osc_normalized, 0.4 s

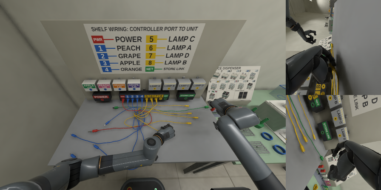R 477 -468 143, 26 -53 -81, 96 21 17, 16, tips 17 24 107, 26 68 109, 6 44 75, -13 41 67. L 428 -167 11, 77 -9 -63, -8 97 -24, 0, tips 6 -40 106, 24 -50 110, 6 -44 66, -13 -42 58. Base. Camera 132 -2 621, 71 -2 -70, -3 -100 0

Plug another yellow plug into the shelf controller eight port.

[0.000, 0.000, 0.000, 0.000, 0.000, 0.000, 0.67, 0.000, 0.000, 0.000, 0.000, 0.000, 0.000, 0.000, 0.000, 0.000, 0.000, 0.000, 0.000, 0.000, 0.000, 0.000, 0.000, 0.000, 0.000, 1.00, -0.015, 0.050, 0.026, 0.003, -0.053, 0.025, 0.000, 0.000, 0.018, 0.001, 0.006, 0.019, 0.000, 0.000, 0.000]
